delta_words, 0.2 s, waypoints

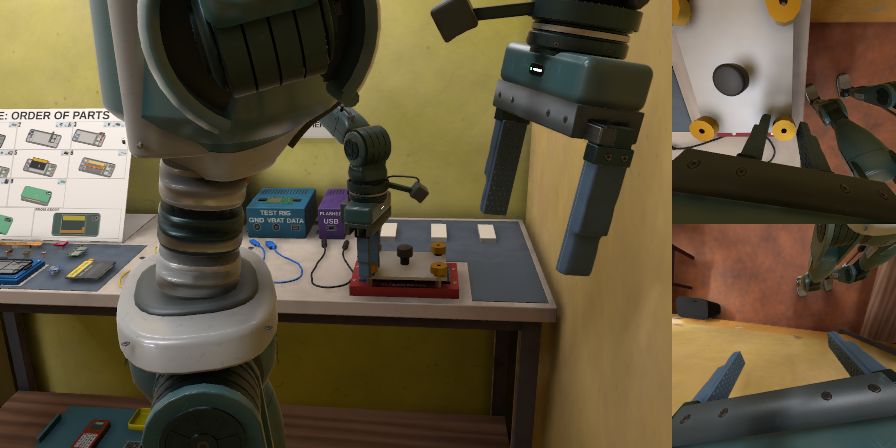R 135 163 456, -17 98 -2, -21 -2 98, 110. L 44 448 1068, 0 100 0, -36 0 -93, 36. Base. Camera 500, -1 33 94, 100 3 0

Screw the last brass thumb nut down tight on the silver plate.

R right 0 L up 12 B500500500
